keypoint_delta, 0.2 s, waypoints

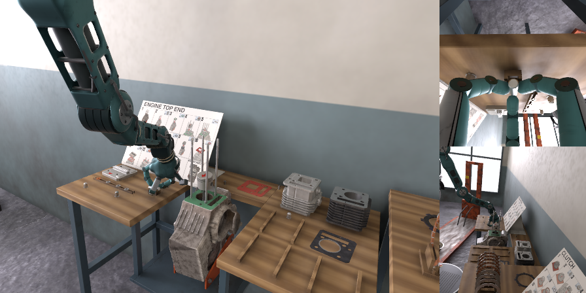R -217 468 897, -41 88 24, -82 -24 -52, 14, tips 0 -13 136, 14 8 136, -15 9 136. Base. Camera 485, 1 32 95, 100 -4 0

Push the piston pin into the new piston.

R500500500489496494512503508t500503498i496496496m502499498 B500500500
